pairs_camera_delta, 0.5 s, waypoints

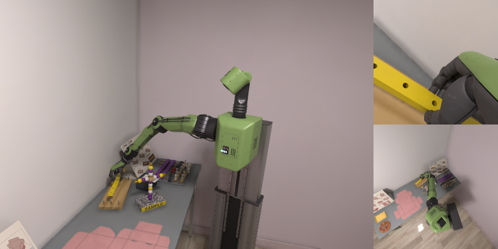R -467 370 1521, -2 97 26, -100 0 -4, 24, tips 14 27 124, 23 66 125, 6 66 125, -10 43 56. Base. Camera 895, 6 -96 -26

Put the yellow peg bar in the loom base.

position x=-3 y=+22 z=+6 rotation rx=+0.1 ry=+0.2 rz=-0.8 grip=-15 thumb thumb_x=+1 thumb_y=+11 thumb_z=-2 index index_x=-1 index_y=-5 index_z=-1 middle middle_x=+0 middle_y=-6 middle_z=-2 ring ring_x=+0 ring_y=+0 ring_z=+0 | base forward=+0 left=+0 turn_left=+0.0
